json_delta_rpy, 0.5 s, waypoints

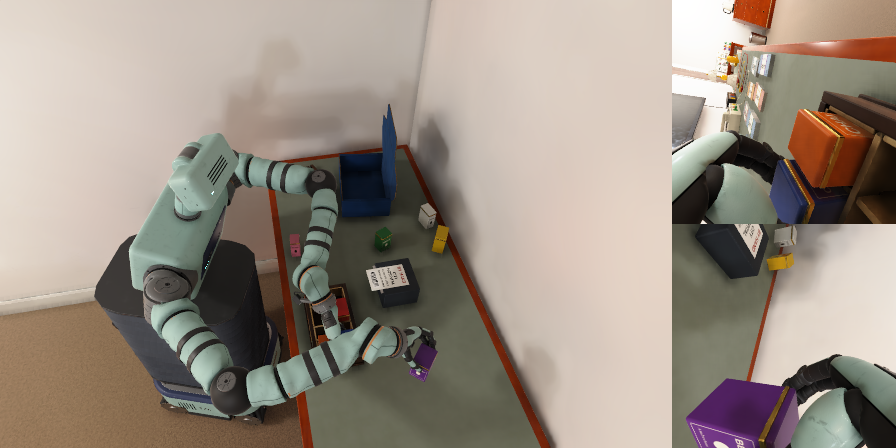R 739 -255 971, 57 -24 -79, 39 92 0, 47, tips 12 9 104, 19 69 105, 5 69 105. L 545 -174 842, 49 10 -87, -28 96 -5, 42, tips 13 -11 105, 20 -65 106, 5 -65 105. Base. Camera 609 -734 1956, -10 65 -75, 99 15 0

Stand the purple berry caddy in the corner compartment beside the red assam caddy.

{"right": {"position": {"x": 0.5, "y": 0.7, "z": 0.0}, "grip": 0.40, "thumb": {"thumb_x": 2.0, "thumb_y": 22.0, "thumb_z": -4.0}, "index": {"index_x": -0.8, "index_y": -11.8, "index_z": -1.2}, "middle": {"middle_x": 1.0, "middle_y": -11.0, "middle_z": -3.0}}, "left": {"position": {"x": 0.0, "y": 0.0, "z": -4.0}, "rotation": {"roll": 0.0, "pitch": -0.1, "yaw": -0.1}, "grip": 0.58, "thumb": {"thumb_x": 0.4, "thumb_y": 2.5, "thumb_z": 0.2}, "index": {"index_x": 0.4, "index_y": -2.2, "index_z": 0.0}, "middle": {"middle_x": 0.2, "middle_y": -2.8, "middle_z": 0.4}}, "base": {"forward": 0.0, "left": -0.1, "turn_left": 0.0}}
